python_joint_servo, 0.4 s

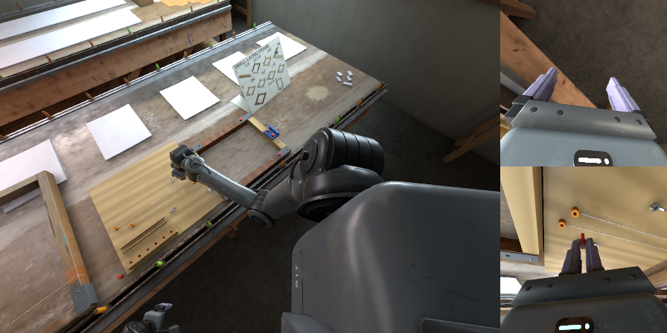R joints 12 -1 24 86 11 -79 -22, 529 -427 868, 30 -7 -95, 22 97 0, 14. L joints 9 -2 -15 77 -7 -86 22, 464 128 783, 0 0 -100, 0 100 0, 94. Torso joints 537. Base. Head -83 60. Camera 168 -66 1654, 6 -49 -87, -99 -12 0
right.servo_j([0.216, -0.013, 0.422, 1.500, 0.186, -1.378, -0.388])
right.gripper.move(0.014)
left.servo_j([0.148, -0.030, -0.256, 1.346, -0.123, -1.496, 0.381])
left.gripper.move(0.094)
torso.move(0.537)
base.move(0.000, 0.000, 0.000)
head.move(-1.451, 1.052)

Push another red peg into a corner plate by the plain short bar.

right.servo_j([0.324, 0.102, 0.608, 1.330, 0.182, -1.321, -0.365])
right.gripper.move(0.007)
left.servo_j([0.149, -0.030, -0.257, 1.345, -0.123, -1.497, 0.381])
